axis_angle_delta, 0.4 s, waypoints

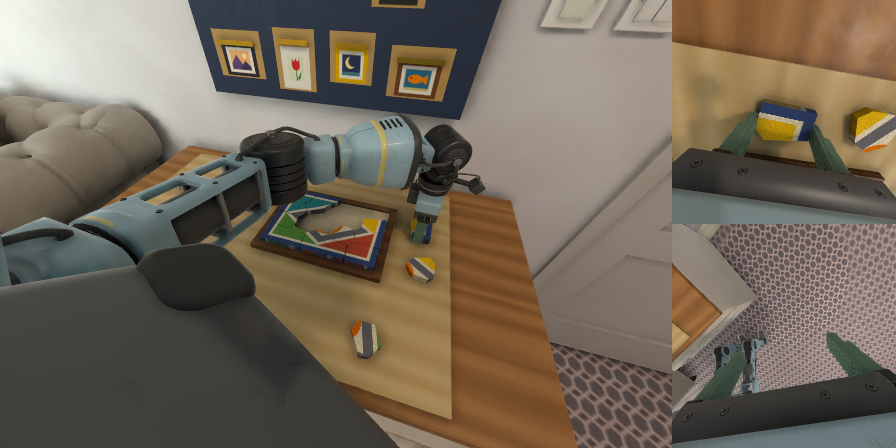R 376 -446 333, 0 0 -100, 0 -100 0, 110. L 650 198 27, 1 -1 -100, -93 -38 0, 68. Base. Head 43 46. Camera 197 55 477, 51 48 -71, 68 -73 0

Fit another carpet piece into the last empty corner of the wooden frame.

right position: 0.0 0.0 0.0
left position: -0.4 1.1 3.4; rotation: 0.00 -0.01 1.00 9.3; gripper: 6.6
base: 0.0 0.0 0.0
